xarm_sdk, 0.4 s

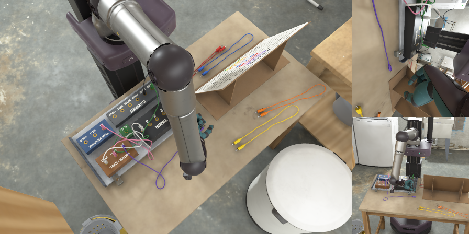R 420 65 100, 1 85 -53, -97 -13 -22, 10, tips 15 29 124, 15 64 125, 6 44 74, -10 40 66, -22 39 59. Base. Camera 696 -234 1149, -33 21 -92, 63 77 -5
arm.set_servo_cartesian([419.8, 64.7, 100.4, -157.3, 54.7, -63.2])
arm.set_gripper_position(86)
arm.move_thumb(15.2, 29.3, 124.0)
arm.move_index(15.3, 64.4, 125.0)
arm.move_middle(6.4, 43.7, 74.0)
arm.move_ring(-9.6, 39.9, 65.9)
arm.move_little(-21.5, 38.9, 59.3)
base.move(0.0, 0.0, 0.0)

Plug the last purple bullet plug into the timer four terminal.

arm.set_servo_cartesian([405.3, 56.4, 68.9, -180.2, 54.7, -81.2])
arm.set_gripper_position(88)
arm.move_thumb(15.2, 29.1, 124.1)
arm.move_index(15.1, 64.7, 125.0)
arm.move_middle(6.4, 43.7, 73.6)
arm.move_ring(-9.7, 40.1, 66.3)
arm.move_little(-21.5, 39.5, 59.3)
base.move(0.1, 0.0, 0.0)
